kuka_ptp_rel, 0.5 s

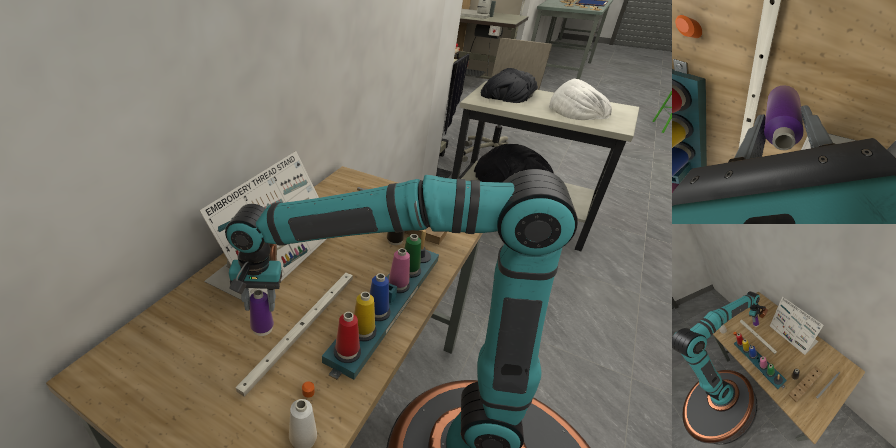R joints -13 0 108 0 72 79, 629 130 121, 0 0 -100, 91 41 0, 47. Base. Camera 127 733 883, 37 -74 -57, -89 -45 1

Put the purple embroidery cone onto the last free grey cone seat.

PTP_REL {A1 10.50, A2 -6.20, A3 2.41, A4 0.02, A5 3.81, A6 -10.52}
GRIP(37.5)
